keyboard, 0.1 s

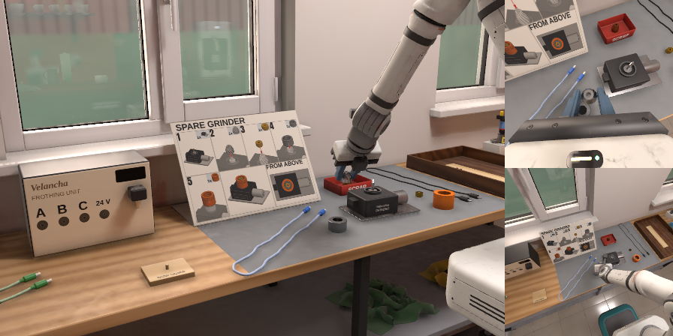R 239 379 1276, -12 77 62, 98 0 19, 31. Base. Camera 525, 0 27 96, 100 2 0

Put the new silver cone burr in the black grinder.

> d20 w11 e3 x11
